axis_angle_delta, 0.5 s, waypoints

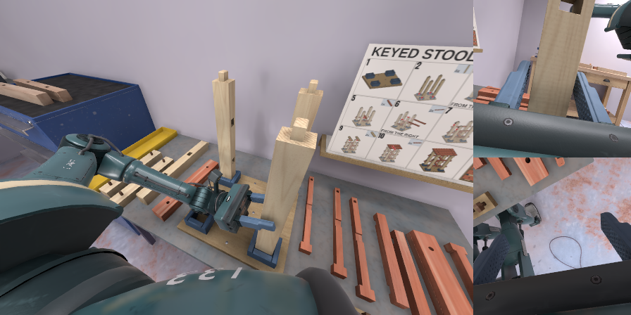R 199 -430 254, -1 0 -100, -24 -97 0, 110. L 303 42 222, 0 -94 35, -100 0 0, 51. Base. Head 25 41. Camera 106 36 534, 69 32 -65, 42 -91 0

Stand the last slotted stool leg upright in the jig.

right position: 0.0 0.0 0.0
left position: 0.0 2.3 0.0; rotation: 0.92 0.40 0.04 0.2; gripper: 6.1
base: 0.0 0.0 0.0
head: -0.1 0.0
